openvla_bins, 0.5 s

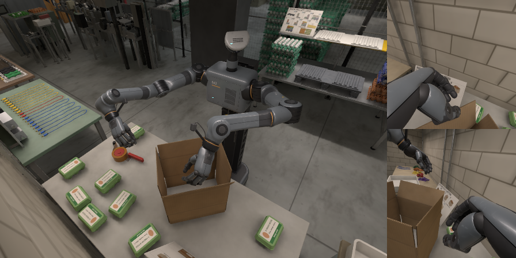R -297 56 983, 51 65 56, 14 58 -80, 17, tips 17 30 124, 25 64 125, 6 63 125, -14 62 121. L -28 175 772, -60 54 60, -7 -78 62, 17, tips 17 -29 124, 25 -61 125, 6 -63 124, -14 -64 121. Base. Camera 1154, -4 -73 -68

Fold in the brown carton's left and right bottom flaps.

130 127 121 127 124 134 0 129 139 124 127 121 125 128 126 127 128 127 128 125 102 133 85 113 184 18 128 126 128 127 130 128 128 130 127 128 128 128 128 128 128
